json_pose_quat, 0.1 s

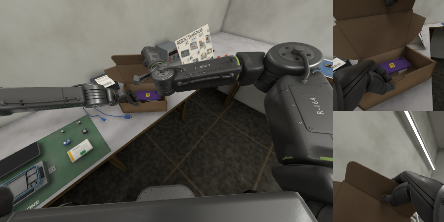R 591 64 241, 71 37 -59, 63 1 77, 3, tips 15 32 105, 20 48 106, 4 46 105, -11 44 102, -23 47 92. L 507 118 69, 0 -51 -86, -100 0 0, 0, tips 13 -33 105, 17 -43 106, 3 -43 106, -10 -44 103, -23 -44 92. Base. Camera 129 -3 470, 63 -4 -78, -6 -100 0
{"right": {"position": [0.591, 0.064, 0.241], "rotation": [0.177, 0.566, 0.689, 0.417], "gripper": 0.003, "thumb": [0.015, 0.032, 0.105], "index": [0.020, 0.048, 0.106], "middle": [0.004, 0.046, 0.105], "ring": [-0.011, 0.044, 0.102], "little": [-0.023, 0.047, 0.092]}, "left": {"position": [0.507, 0.118, 0.069], "rotation": [0.190, 0.680, -0.682, 0.188], "gripper": 0.000, "thumb": [0.013, -0.033, 0.105], "index": [0.017, -0.043, 0.106], "middle": [0.003, -0.043, 0.106], "ring": [-0.010, -0.044, 0.103], "little": [-0.023, -0.044, 0.092]}, "base": [0.000, 0.000, 0.000]}

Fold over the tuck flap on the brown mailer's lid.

{"right": {"position": [0.586, 0.064, 0.222], "rotation": [0.165, 0.573, 0.689, 0.412], "gripper": 0.010, "thumb": [0.014, 0.028, 0.104], "index": [0.020, 0.054, 0.106], "middle": [0.004, 0.052, 0.105], "ring": [-0.011, 0.051, 0.102], "little": [-0.023, 0.053, 0.092]}, "left": {"rotation": [0.190, 0.682, -0.681, 0.188], "thumb": [0.016, -0.058, 0.094], "index": [0.016, -0.032, 0.101], "middle": [0.003, -0.036, 0.101], "ring": [-0.010, -0.042, 0.101], "little": [-0.022, -0.042, 0.092]}}
